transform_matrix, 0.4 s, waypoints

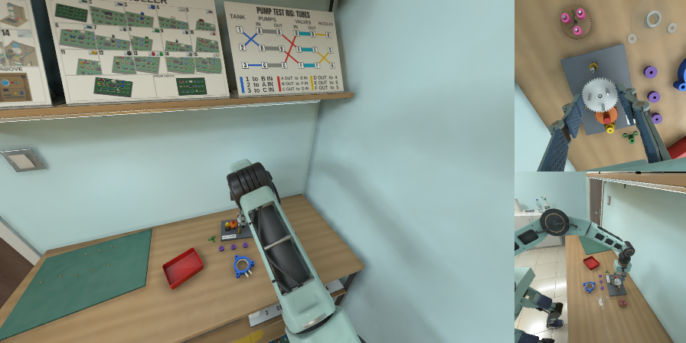R 652 169 872, 0 0 -100, -99 -12 0, 56. Base. Camera 10 130 1535, 85 -5 -52, -6 -100 0
matrix: 0.121 -0.993 0.001 0.652 -0.993 -0.121 -0.004 0.169 0.004 0.000 -1.000 0.872; gripper: 0.056
base: 0.000 0.000 0.000

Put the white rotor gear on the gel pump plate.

matrix: 0.121 -0.993 0.001 0.652 -0.993 -0.121 -0.004 0.169 0.004 0.000 -1.000 0.850; gripper: 0.046
